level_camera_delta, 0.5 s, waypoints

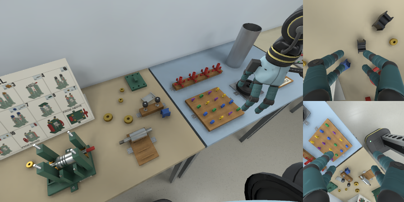R 305 354 303, 0 100 0, -24 0 -97, 83, tips 19 -50 131, 19 50 131, -19 50 131, -19 -50 131. L -675 522 28, 5 100 -5, -94 3 -33, 40, tips 19 28 131, 19 -28 131, -19 -28 131, -19 28 131. Base. Camera 1484, 0 78 62, 100 0 0

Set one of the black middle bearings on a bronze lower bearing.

R500500501500500500501t500500500i500500500m500500500r500500500 L485531474505486506501t500500500i500500500m500500500r500500500
